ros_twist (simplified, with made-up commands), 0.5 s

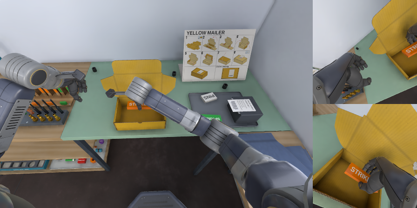R 535 58 870, 0 1 -100, 100 0 0, 35, tips 15 22 124, 21 72 125, 4 72 125, -13 71 121, -28 70 110. L 506 282 979, 1 1 -100, -100 0 -1, 34, tips 15 -22 125, 21 -71 126, 4 -71 125, -13 -72 122, -27 -74 109. Base. Camera 110 -1 1400, 62 -3 -78, -4 -100 0

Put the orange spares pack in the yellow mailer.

right_twist: {linear: {x: -0.002, y: 0.000, z: -0.140}, angular: {x: 0.00, y: 0.00, z: 0.00}}
right_gripper: {position: 0.020}
right_thumb: {thumb_x: -0.002, thumb_y: 0.001, thumb_z: 0.000}
right_index: {index_x: 0.000, index_y: 0.000, index_z: 0.000}
right_middle: {middle_x: 0.000, middle_y: 0.000, middle_z: 0.000}
right_ring: {ring_x: 0.000, ring_y: 0.000, ring_z: 0.000}
right_little: {little_x: 0.000, little_y: 0.000, little_z: 0.000}
left_twist: {linear: {x: 0.000, y: 0.000, z: 0.000}, angular: {x: 0.00, y: 0.00, z: 0.00}}
left_gripper: {position: 0.034}
left_thumb: {thumb_x: 0.000, thumb_y: 0.000, thumb_z: 0.000}
left_index: {index_x: 0.000, index_y: 0.000, index_z: 0.000}
left_middle: {middle_x: 0.000, middle_y: 0.000, middle_z: 0.000}
left_ring: {ring_x: 0.000, ring_y: 0.000, ring_z: 0.000}
left_little: {little_x: 0.000, little_y: 0.000, little_z: 0.000}
cmd_vel: {linear: {x: 0.000, y: 0.000}, angular: {z: 0.000}}
